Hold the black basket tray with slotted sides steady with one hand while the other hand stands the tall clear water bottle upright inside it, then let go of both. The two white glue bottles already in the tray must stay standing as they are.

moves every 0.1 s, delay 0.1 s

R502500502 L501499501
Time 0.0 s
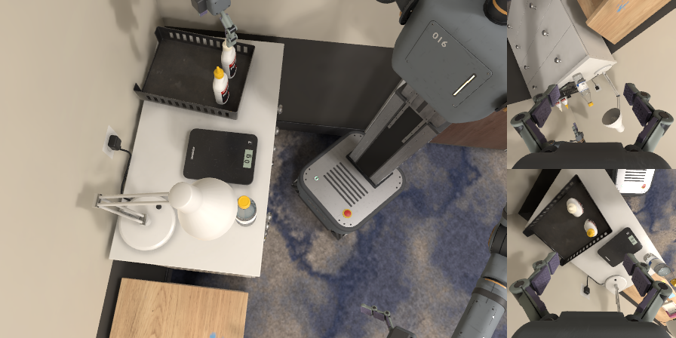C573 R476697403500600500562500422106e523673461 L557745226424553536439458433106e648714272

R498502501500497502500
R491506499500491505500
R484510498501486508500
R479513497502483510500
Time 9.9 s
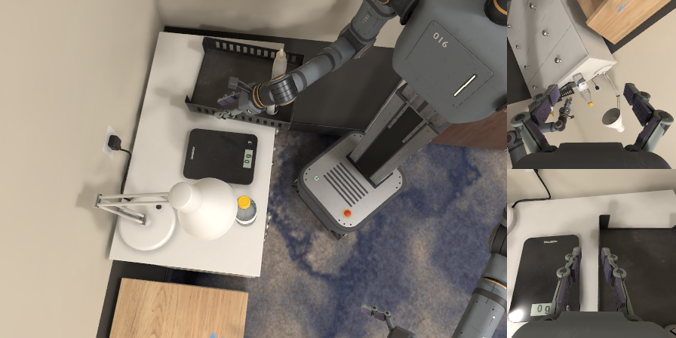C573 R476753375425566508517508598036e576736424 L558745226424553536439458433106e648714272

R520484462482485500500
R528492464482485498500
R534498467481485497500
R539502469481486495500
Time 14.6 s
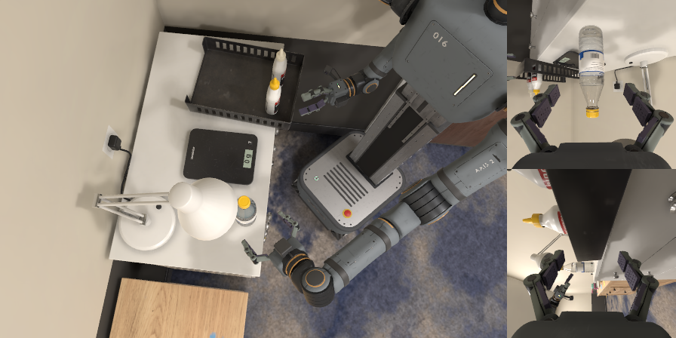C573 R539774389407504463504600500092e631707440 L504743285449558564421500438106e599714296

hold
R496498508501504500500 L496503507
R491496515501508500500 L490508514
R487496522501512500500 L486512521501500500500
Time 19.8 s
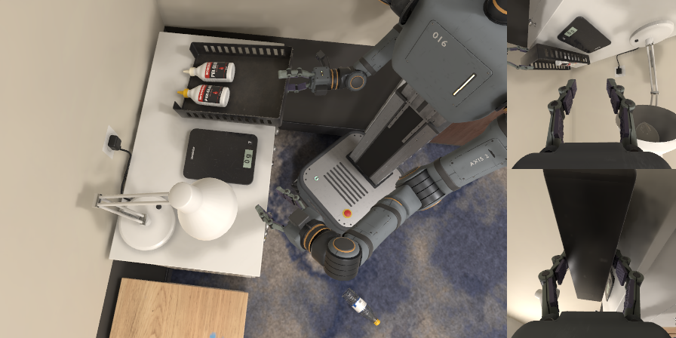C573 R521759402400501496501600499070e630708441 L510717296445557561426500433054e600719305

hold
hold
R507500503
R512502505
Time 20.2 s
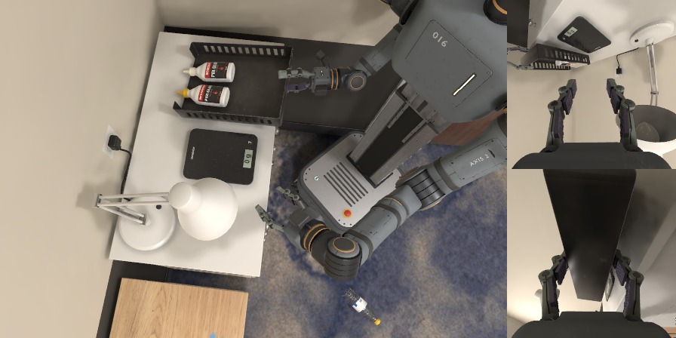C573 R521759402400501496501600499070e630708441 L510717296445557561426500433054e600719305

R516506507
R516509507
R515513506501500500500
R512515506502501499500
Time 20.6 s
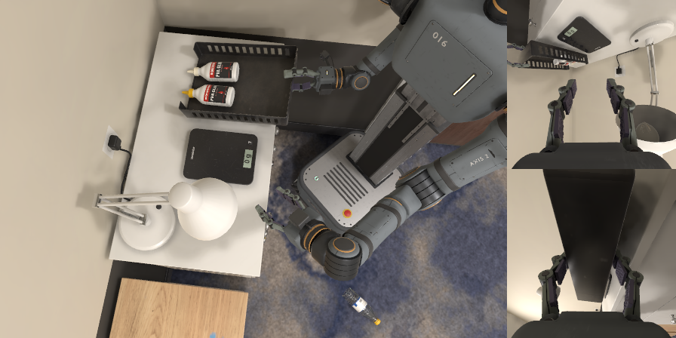C573 R526762404400499496499600499069e631706441 L510717296445557561426500433054e600719305

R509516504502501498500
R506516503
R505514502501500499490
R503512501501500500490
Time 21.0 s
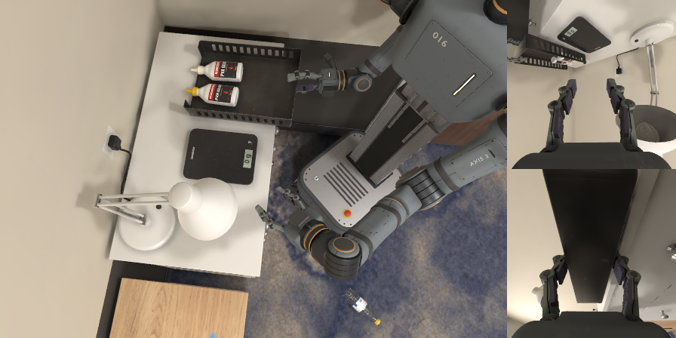C573 R529768406400502496502600500064e631707441 L510717296445557561426500433054e600719305

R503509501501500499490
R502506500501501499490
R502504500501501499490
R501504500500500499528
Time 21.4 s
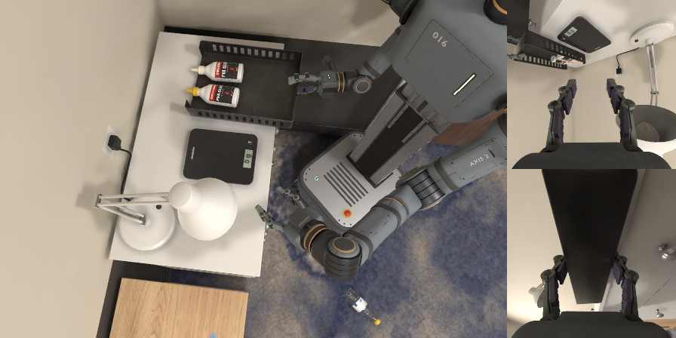C573 R529772406400504496504600500061e629709440 L510717296445557561426500433054e600719305

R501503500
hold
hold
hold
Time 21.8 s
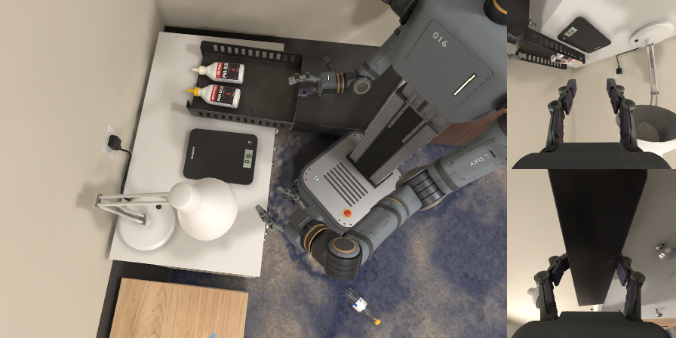C573 R529773406400504496504600500078e629709440 L510717296445557561426500433054e600719305

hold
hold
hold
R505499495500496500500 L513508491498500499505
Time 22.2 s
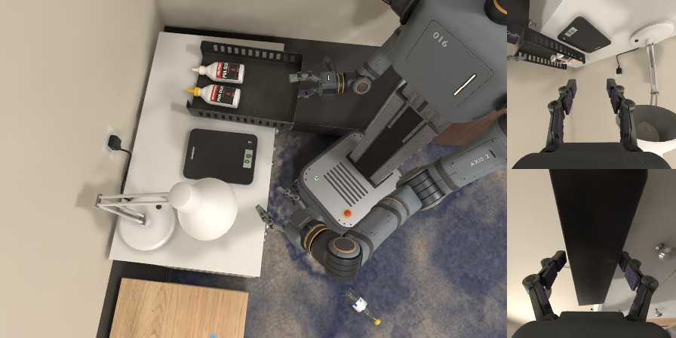C573 R529773406400504496504600500092e629709440 L510717296445557561426500433054e600719305

R509499489500491500500 L526517481496501497510
R514499483500487501500 L539525472495501495500
R516499479500484501500 L545528467495501495512
R517499477500482500500 L548530466494501494500
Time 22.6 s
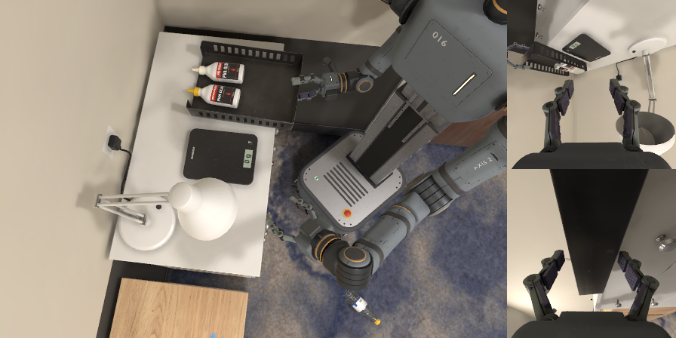C573 R532773402401504485504600500092e630708441 L519723289448562559425500434066e605721302

R517499477500482500500 L547530466494501494505
R516499477500482500500 L547530467493501494500
R515498476500482501500 L548530468494501494506
R514493472499481502500 L549530468494501494500
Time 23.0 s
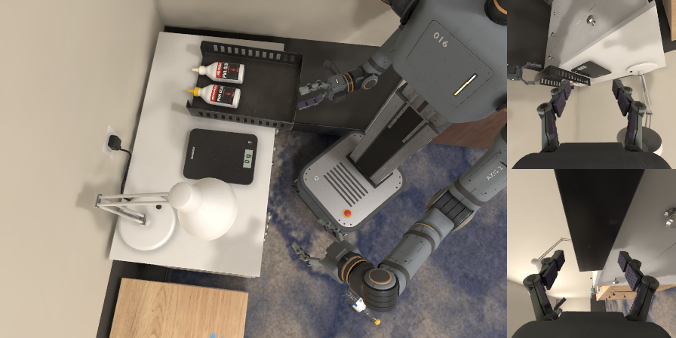C573 R538773393407504464504600501092e630706443 L536734277453570554425500434075e619725294

R512488469497482503500 L549530468494501494506
R511484467496482504500 L549529468494501493500
R510482466496482504500 L549529469494501493505
R510480466497482505500 L549528470494500494500
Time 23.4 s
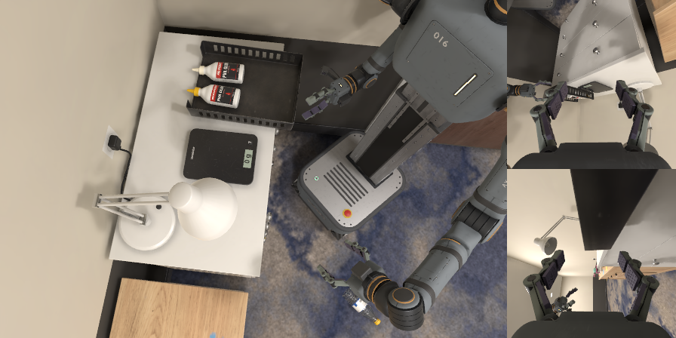C573 R542769382416500445500600499092e630705444 L553745265459577549424501435085e635726287

R510478467498482505500 L550528470494500494506
R511478468498482505500 L550527470495500495500
R512477469498482506500 L551526470496500495506
R512477470499482506500 L551526471496500495500
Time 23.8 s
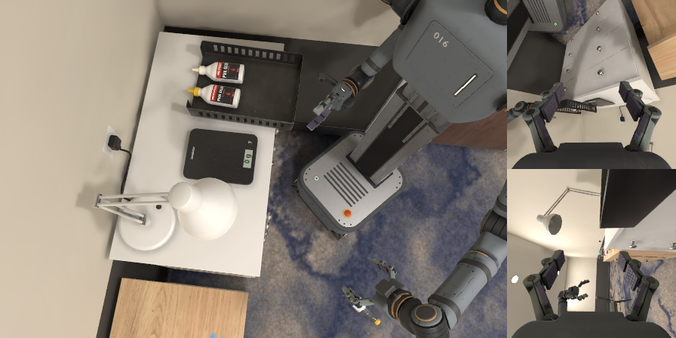C573 R546762370430494429495600496092e630706443 L571756253464582544424502435095e650723282

R511476470500482507500 L552526471496500495506
R511476471501483507500 L552526472496500495500
R511476473502483508500 L552525473496499496504
R511476474503484508500 L553524474497499497500
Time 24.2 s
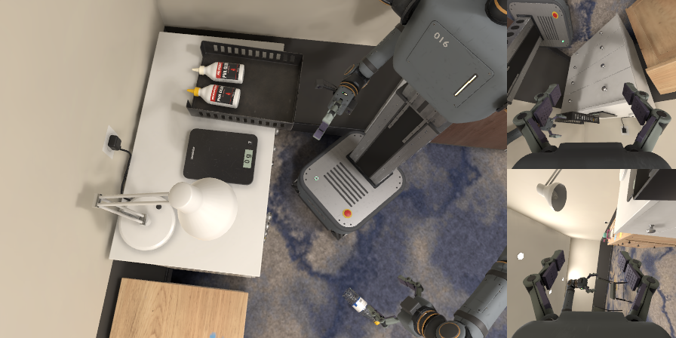C573 R550754358447489416489599495092e630707443 L590765242469586541424503435105e663717278

R510476476504484509500 L554524474497498497500
R508476477504485510500 L554523475497498498500
R506476479505486511500 L554523475497498498500
R504476481506488512500 L554522476496498498500
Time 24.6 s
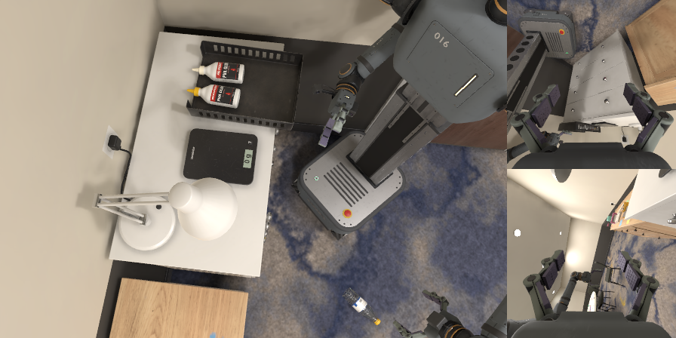C573 R553746349464489407478598497092e629708442 L609774233470588537426503433106e673711276

R502475482507489513500 L554522478496497498500
R500476485506491513500 L552519480496497499500
R498476488505493512500 L547516483497497499500
R497479491504495511500 L537512487497497500500
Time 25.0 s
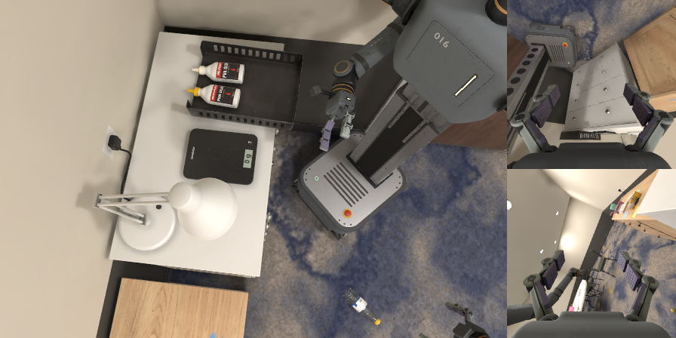C573 R554737343478493403464593501092e628710442 L628782224470590533428502431106e679706275

R497482494503497509500 L526509492
R498489497 L515504496498499499500
L506501499
hold
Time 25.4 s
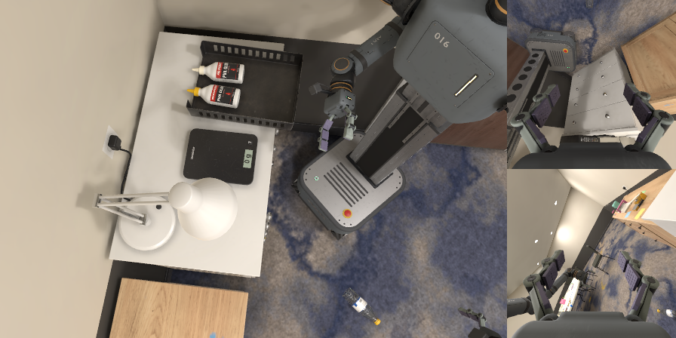C573 R553732340482494402455589503092e626711441 L637786221470590530430500429106e681704274

R499499502500500500500
hold
hold
hold
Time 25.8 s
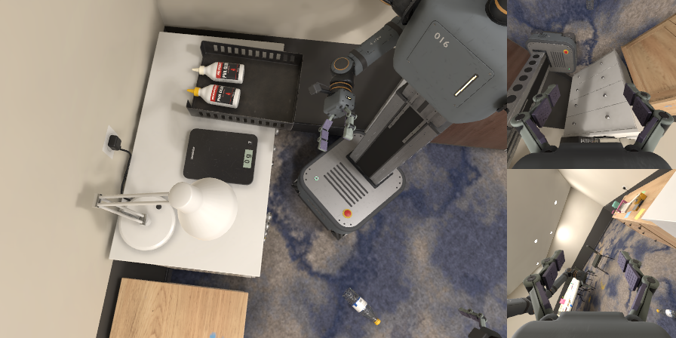C573 R553732340482495402455589503092e626711441 L637786221470591530430500429106e681704274

hold
hold
L499498502
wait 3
R500500502 L500499502
R500501502 L500501502
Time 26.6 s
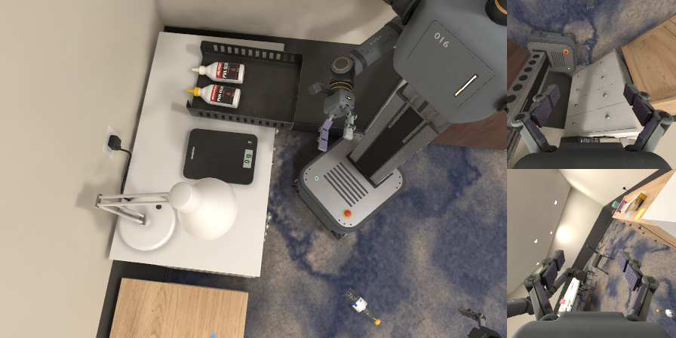C573 R553732340482495402455589503092e626711441 L637786221470591530430500429106e681704275

R500504502e499505501 L500504502e500505500
R499508502e499510501 L500507501e500509500
R499512502e500514500 L500511501e501513500
R500515501e500517499 L500514501e500516500
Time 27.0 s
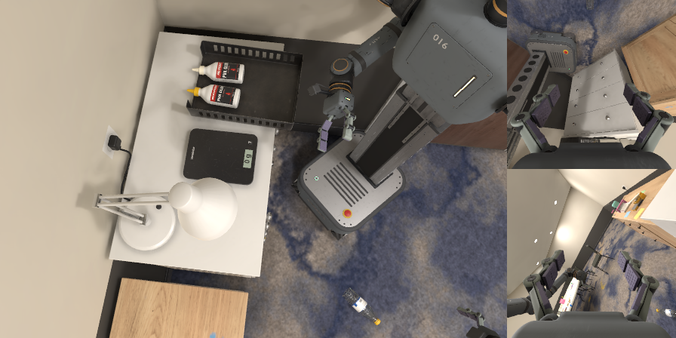C573 R553734340482495402455589503092e626713442 L637788221470591530430500429106e681705275

R500519501e501520499 L500519501e500520500
R500523501e500523499 L500523501e499524500
R500527502e499525500 L500526501e498527500
R500530502e499526500 L500529501e496529501
